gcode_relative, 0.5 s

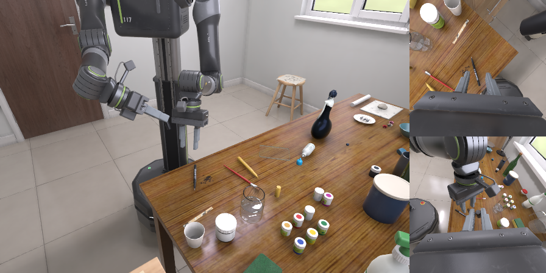R 548 203 284, -37 72 -59, 67 64 36, 14. L 491 264 156, 26 0 -96, -15 -99 -5, 36. Camera 1149 444 626, -83 -16 -54, -19 98 0

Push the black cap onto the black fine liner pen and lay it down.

T1 G91 G1 X0.0 Y0.0 Z0.0 A0.0 B0.0 C0.0 S0.0
T2 G91 G1 X-10.6 Y12.5 Z-73.3 A-0.7 B13.8 C18.4 S36.3
